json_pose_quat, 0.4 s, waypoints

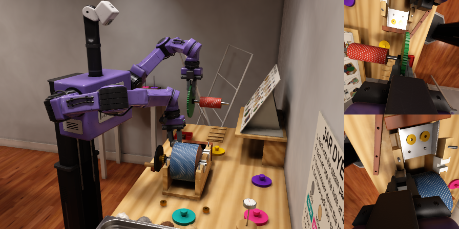R 428 45 139, 15 -3 -99, 97 18 14, 26. L 415 243 320, 0 0 -100, -98 -18 0, 12. Base. Camera 960 -1078 695, -42 85 -32, 90 44 0
{"right": {"position": [0.428, 0.045, 0.139], "rotation": [0.067, 0.637, 0.767, 0.036], "gripper": 0.026}, "left": {"position": [0.415, 0.243, 0.320], "rotation": [0.001, -0.767, 0.641, -0.002], "gripper": 0.012}, "base": [0.000, 0.000, 0.000]}

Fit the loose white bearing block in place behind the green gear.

{"right": {"position": [0.431, 0.047, 0.136], "rotation": [0.040, 0.639, 0.766, 0.055], "gripper": 0.000}, "left": {"position": [0.415, 0.243, 0.321], "rotation": [0.004, -0.767, 0.641, -0.005], "gripper": 0.000}}
